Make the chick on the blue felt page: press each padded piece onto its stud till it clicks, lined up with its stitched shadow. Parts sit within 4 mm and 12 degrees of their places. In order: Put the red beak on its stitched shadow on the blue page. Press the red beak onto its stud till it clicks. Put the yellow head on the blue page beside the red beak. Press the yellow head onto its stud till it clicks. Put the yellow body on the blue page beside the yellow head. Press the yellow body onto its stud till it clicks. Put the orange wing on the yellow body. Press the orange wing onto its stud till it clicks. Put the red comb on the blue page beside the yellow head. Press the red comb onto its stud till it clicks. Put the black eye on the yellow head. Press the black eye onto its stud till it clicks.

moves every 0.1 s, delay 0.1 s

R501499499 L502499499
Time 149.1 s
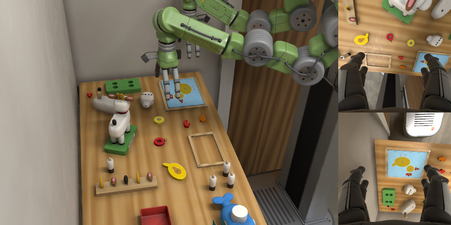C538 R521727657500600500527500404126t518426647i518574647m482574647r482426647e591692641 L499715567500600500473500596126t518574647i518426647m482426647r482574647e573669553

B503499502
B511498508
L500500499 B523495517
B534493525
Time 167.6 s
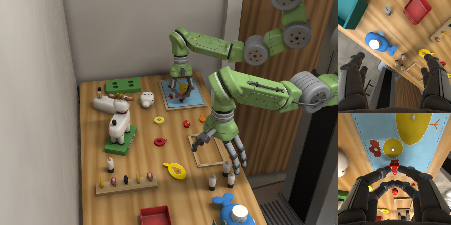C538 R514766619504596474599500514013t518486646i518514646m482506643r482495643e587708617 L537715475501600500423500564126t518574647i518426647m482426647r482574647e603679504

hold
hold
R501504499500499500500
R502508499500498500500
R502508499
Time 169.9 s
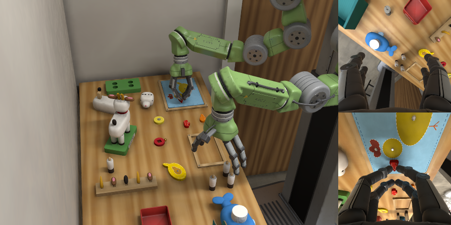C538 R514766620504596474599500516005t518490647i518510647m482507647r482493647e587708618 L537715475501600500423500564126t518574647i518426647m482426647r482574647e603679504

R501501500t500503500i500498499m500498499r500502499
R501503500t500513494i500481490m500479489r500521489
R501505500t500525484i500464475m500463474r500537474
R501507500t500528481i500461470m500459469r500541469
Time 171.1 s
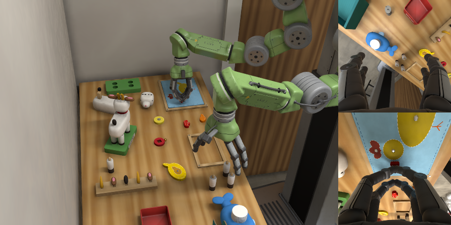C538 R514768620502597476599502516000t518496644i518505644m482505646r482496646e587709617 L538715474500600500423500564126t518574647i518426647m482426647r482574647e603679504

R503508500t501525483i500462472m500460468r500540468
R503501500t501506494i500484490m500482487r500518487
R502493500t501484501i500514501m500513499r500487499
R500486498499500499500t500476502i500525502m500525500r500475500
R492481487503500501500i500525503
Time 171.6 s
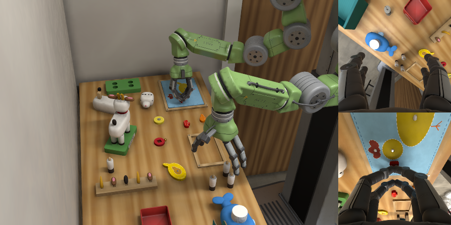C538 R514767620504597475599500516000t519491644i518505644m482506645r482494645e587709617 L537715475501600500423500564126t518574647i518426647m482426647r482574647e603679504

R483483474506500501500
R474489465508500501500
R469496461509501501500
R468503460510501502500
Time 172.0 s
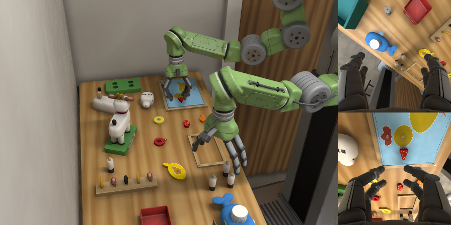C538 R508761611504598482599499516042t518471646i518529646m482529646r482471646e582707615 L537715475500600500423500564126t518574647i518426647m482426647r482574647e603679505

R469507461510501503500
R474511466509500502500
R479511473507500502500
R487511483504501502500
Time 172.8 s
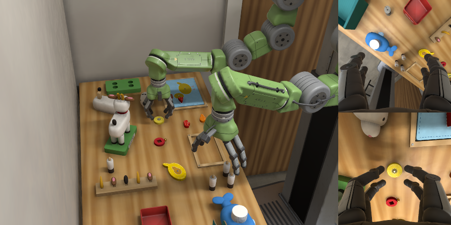C538 R490767590500600500599500514043t518471646i518529646m482530646r482470646e566706605 L537715475500600500423500564126t518574647i518426647m482426647r482574647e603679505

hold
hold
R501505501
R501511501
R500514501
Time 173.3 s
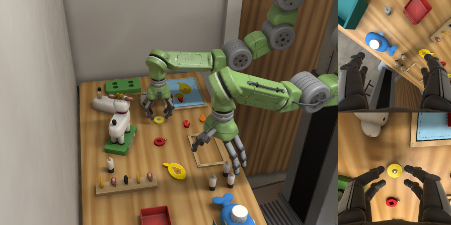C538 R490768590500600500599500515043t518471646i518529646m482530646r482470646e566707605 L537715475501600500423500564126t518574647i518426647m482426647r482574647e603679505

R500512501t500502500i500497500m500498500r500502500
R501510501t500508500i500492500m500492500r500508500
R501506500t500512500i500488500m500489500r500511500
Rt500510500i500490500m500489500r500511500
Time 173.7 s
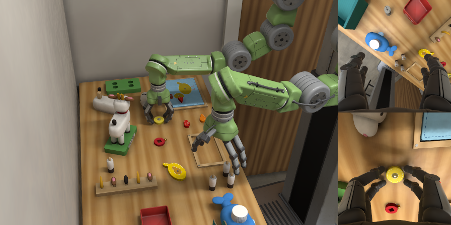C538 R490773590500600500599500515037t518474646i518526647m482527646r482473646e566708605 L537715475501600500423500564126t518574647i518426647m482426647r482574647e603679505

R501500500t500503499i500494499m500495499r500505499
Rt500506497i500488495m500489496r500511496
Rt500511495i500481492m500482493r500518493
Rt500512495r500519492
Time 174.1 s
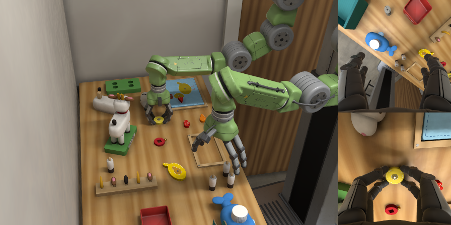C538 R490774590500600500599500515024t519480646i518520646m482521646r482478646e566708605 L537715475500600500423500564126t518574647i518426647m482426647r482574647e603679505

Ri500484494r500518493
R501498500
R501491500
R503483503
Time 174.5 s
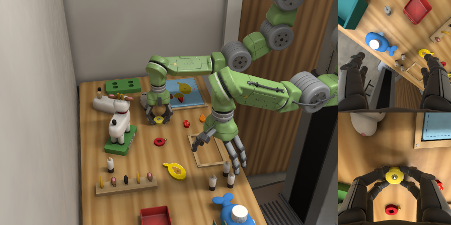C538 R490774590500600500599500515021t519481645i518519646m482520646r482480646e566708605 L537715475501600500423500564126t518574647i518426647m482426647r482574647e603679505

R511476518500499500500
R519473535500497500500
R525476548500496500500
R529482555500495499500
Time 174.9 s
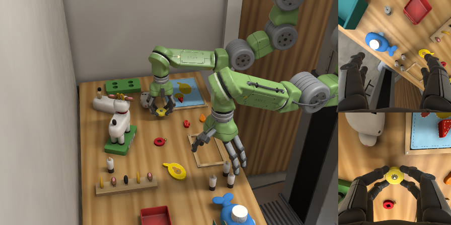C538 R494765597499600500599501517021t519481645i518519646m482520646r482480646e571707608 L537715474501600500423500564126t518574647i518426647m482426647r482574647e603679505

R530492557500495499500
R529501556501495499500
R526508548501495499500e521498509 Le499501500
R521511539
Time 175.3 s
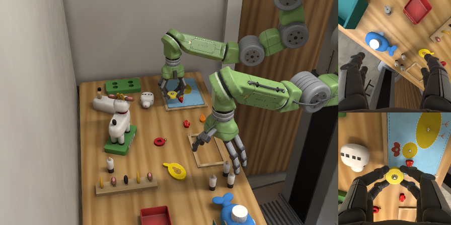C538 R505761620499600499597501523021t519481645i518519646m482520646r482480646e582707615 L537715475500600500423500564126t518574647i518426647m482426647r482574647e603679504

R514513526501498500500
R509512514
R504506505
hold
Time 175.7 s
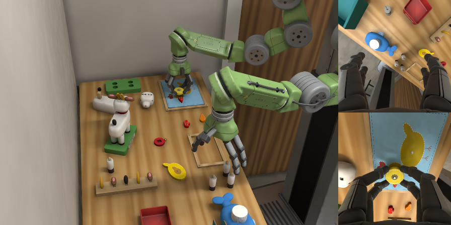C538 R511766632500600500596500527021t519481645i518519646m482520646r482480646e587708617 L537715475501600500423500564126t518574647i518426647m482426647r482574647e603679504

R501500500
hold
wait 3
R500504501
R500508501
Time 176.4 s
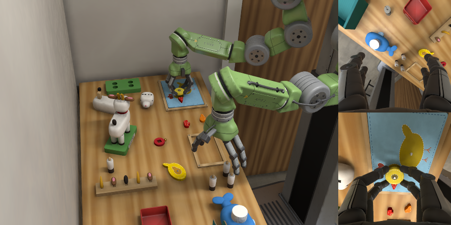C538 R512767632500600500596500527021t519481645i518519646m482520646r482480646e588708617 L537715475501600500423500564126t518574647i518426647m482426647r482574647e603679504

R500509501
R501507500t499507498i500488496m500487496r500514496
R501505500t500502499i500496499m500496499r500505499
R501502500t500499500i500501500m500501500r500499500
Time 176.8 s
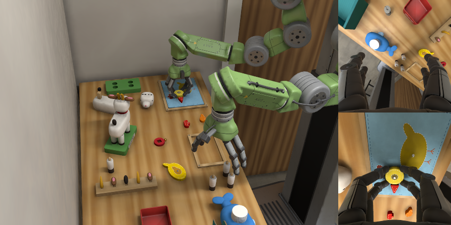C538 R511771632500600500596500527022t519481645i518519646m482520646r482479646e587709617 L537715475501600500423500564126t518574647i518426647m482426647r482574647e603679504

Rt500499500i500501500m500501500
Rt500499500i500501500m500501500r500499500
Rt500498500i500502500m500502500r500498500
Rt500494500i500506500m500505500r500495500
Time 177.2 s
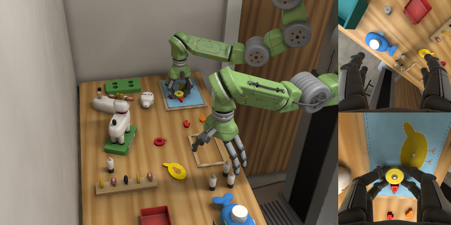C538 R512771632500600500596500527026t519479646i518521646m482522646r482477646e587709617 L537715475500600500423500564126t518574647i518426647m482426647r482574647e603679504

Rt500493500i500508500m500507500r500494500
Ri500506500m500505500
Ri500503500r500498500
R501494500t500499500
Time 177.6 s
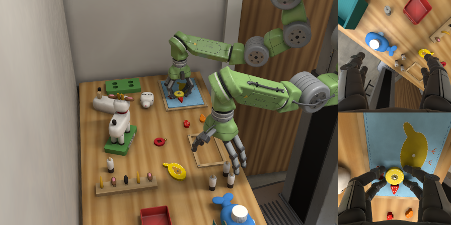C538 R511771632500600500596500527040t519472646i518528646m482528646r482472646e587709617 L537715475501600500423500564126t518574647i518426647m482426647r482574647e603679504

R501487500t499499500
R501485499t499503500i500496500m500496500r500504500
R501491499t500503500
R500496499t500503500i500496500m500496500r500504500
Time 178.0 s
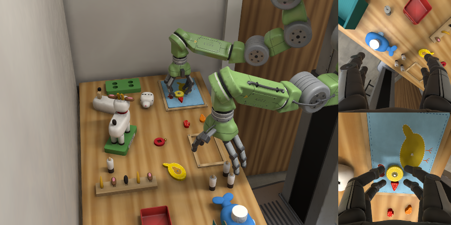C538 R512767632500600500596500527040t518472646i518528646m482528646r482472646e587708617 L537715475501600500423500564126t518574647i518426647m482426647r482574647e603679504

Rt500503501i500496501m500496501r500504501
Rt500503501i500496501m500496501r500504501
Rt500504500i500495500m500495500r500505500
Rt500505500i500494500m500494500r500506500
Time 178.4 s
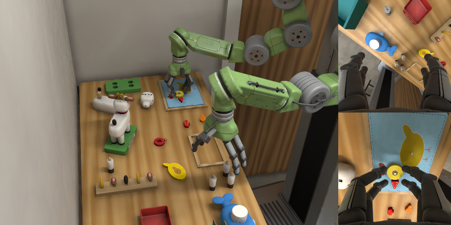C538 R511767632500600500596500527031t518476647i518523647m482523647r482477647e587708617 L537715475501600500423500564126t518574647i518426647m482426647r482574647e603679504

Rt500505500i500494500m500494500r500506500
Rt500504500i500494500m500495500r500506500
Rt500505500i500494500m500494500r500506500
R501501500t500505500i500494500m500494500r500506500
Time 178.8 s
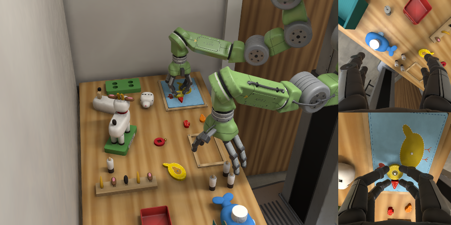C538 R511767632500600500596500527018t518482646i518516647m482517647r482484647e587708617 L537715475500600500423500564126t518574647i518426647m482426647r482574647e603679504

R501502500t500505500i500494500m500494500r500506500
R501504500t500505500i500494499m500494499r500506499
R501506500t500505500i500494499m500494499r500506499
R502508500t500505500i500495500m500495500r500505500
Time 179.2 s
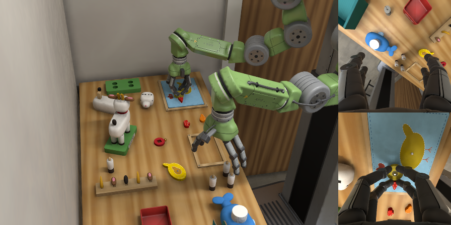C538 R511768632500600500596500527005t518488646i518509647m482510647r482491647e587708617 L537715475501600500423500564126t518574647i518426647m482426647r482574647e603679504

R503510500t500505500m500496500
R503514500t500505500
R503516500t500514493i500481490m500481490r500521489
R504517501t500525484i500464475m500464476r500536475
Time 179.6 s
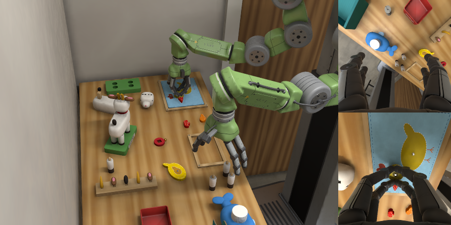C538 R511768632498600501596501527000t518493647i518506647m482506647r482494647e587709617 L538715474500600500423500564126t518574647i518426647m482426647r482574647e603679504

R504517501t500532476i500455462m500455463r500545462
Rr500544464
Rt500531478i500456464m500457465
hold
Rr500543465
R504511501t500524484i500463473m500464474r500536473
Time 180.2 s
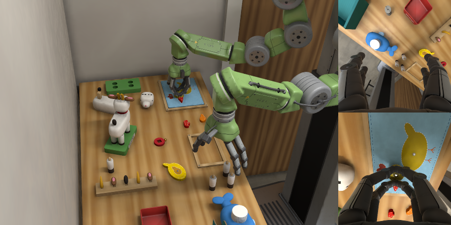C538 R511769632498600500596502527000t518496645i518504645m482505645r482496645e587709617 L538715474500600500423500564126t518574647i518426647m482426647r482574647e603679504

R503504501t500499497i500492493m500492494r500508494
R503496501t500471502i500527502m500527502r500473502
R502487500t500465502i500539502m500538502r500462502
R501480488500499500500t500470502i500536503
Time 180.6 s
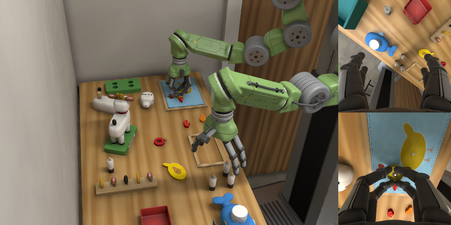C538 R511768632500600500596500527019t518479646i518514645m482515646r482485646e587709617 L537715475501600500423501564126t518574647i518426647m482426647r482574647e603679504

R501479468500498500500
R501483450500498500500r500493499
R500488440500497499500
R498493437
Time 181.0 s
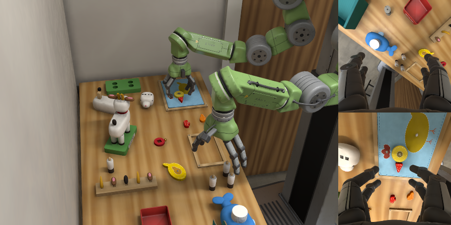C538 R511760617500600501596500529068t518458647i518542647m482542647r482458647e588707614 L537715475500600500423500564126t518574647i518426647m482426647r482574647e603679505

R498498436499497500500
R499501436499497500500
R499501435499497500500
R499501435499497500500
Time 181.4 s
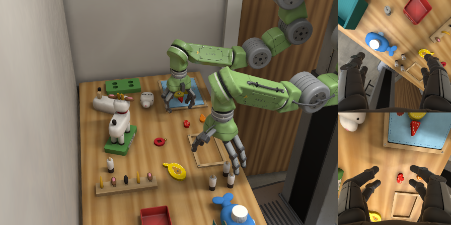C538 R510760590500600501594499533068t518458647i518542647m482542647r482458647e585707609 L537715475501600500423500564126t518574647i518426647m482426647r482574647e603679504

R499501435
R499501435499498500500
R499501435499497500500
R498501435499497501500
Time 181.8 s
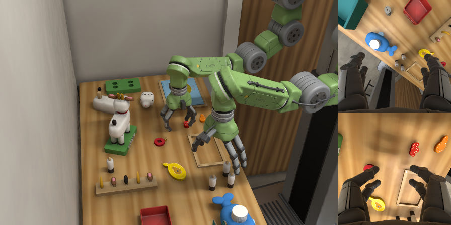C538 R510760563501600501593499537068t518458647i518542647m482542647r482457647e578706600 L537715475500600500423500564126t518574647i518426647m482426647r482574647e603679505

R498502435498497501500
R499504436498497500500
R499505436499497500500
R498507442
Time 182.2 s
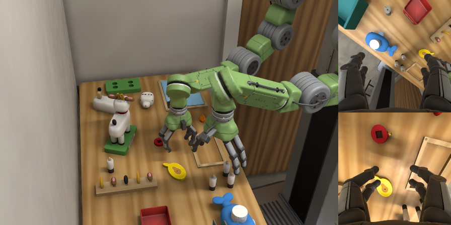C538 R509762536501600501591499541068t518458647i518542647m482542647r482457647e570703586 L537715474500600500423500564126t518574647i518426647m482426647r482574647e603679505

R499510451499498501500
R499511466
R500509481
R500506493
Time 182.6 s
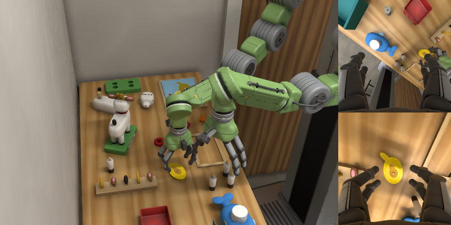C538 R508766518500600502590499543068t518458647i518542647m482542647r482457647e563698572 L537715474500600500423500564126t518574647i518426647m482426647r482574647e603679505

hold
R500500501
hold
hold
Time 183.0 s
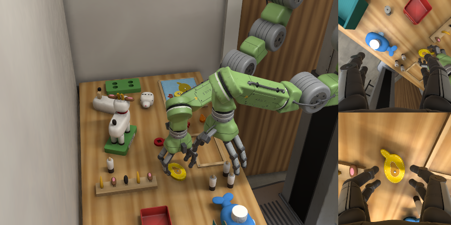C538 R508767516500600501590500543068t518458647i518542647m482542647r482457647e563697571 L537715474500600500423500564126t518574647i518426647m482426647r482574647e603679505

hold
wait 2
R500499503
hold
hold
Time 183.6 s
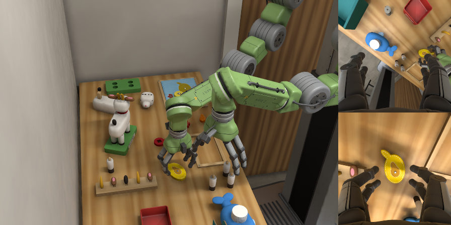C538 R508767517500600501590500543068t518458647i518542647m482542647r482457647e563697571 L537715474500600500423500564126t518574647i518426647m482426647r482574647e603679505

hold
R500501503499503500500
R500504505499506500500
R500507505500505500500
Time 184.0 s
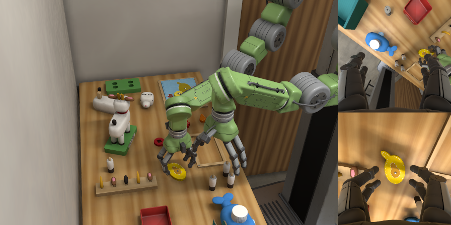C538 R508768517500600500592500540068t518458647i518542647m482542647r482457647e563698571 L537715474500600500423500564126t518574647i518426647m482426647r482574647e603679505

R500508503
R501510501
R501511501t500503500i500497500m500497500r500503500
R501509501t500508500i500492500m500492500r500508500
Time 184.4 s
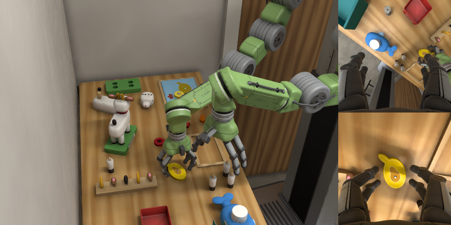C538 R508772518500600500593500537068t518458647i518542647m482542647r482458647e563699572 L537715474500600500423500564126t518574647i518426647m482426647r482574647e603679505

R500505501t500512500i500488500m500488500r500512500
R501503501t500512500i500488500m500488500r500512500
Rt500502500i500498500m500498500r500502500
Rt500505498i500494498m500490497r500506498
